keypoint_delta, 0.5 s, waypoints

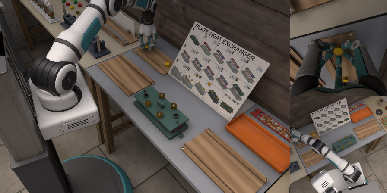R 30 855 1268, 0 100 0, 86 -1 -50, 34, tips 0 -26 147, 24 -8 147, 14 20 146, -14 20 146, -24 -8 147. Base. Camera 886, 1 71 70, 100 -2 0

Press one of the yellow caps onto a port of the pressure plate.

R501505500504499498493500504t500505500i496501500m498497500r502497500l504501500 B500500500
